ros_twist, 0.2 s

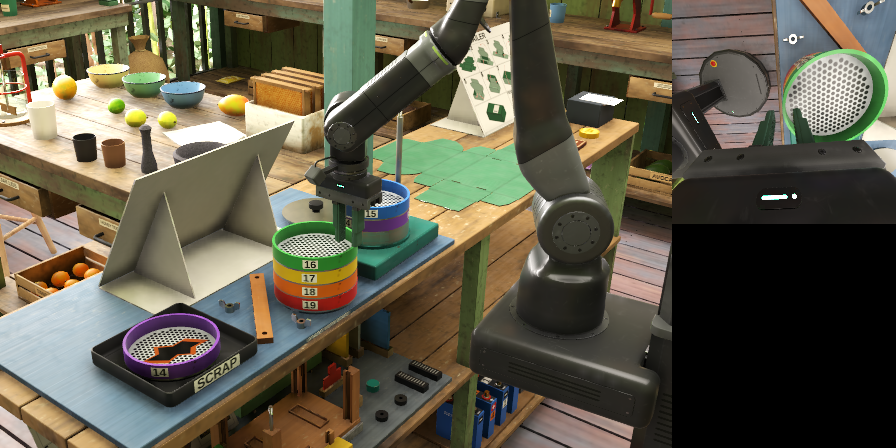R 425 96 158, 0 0 -100, 100 -7 0, 25. Camera -261 1218 796, 49 -77 -42, -84 -54 0

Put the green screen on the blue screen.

twist: {linear: {x: 0.000, y: -0.002, z: -0.076}, angular: {x: 0.00, y: 0.00, z: 0.00}}
gripper: {position: 0.025}
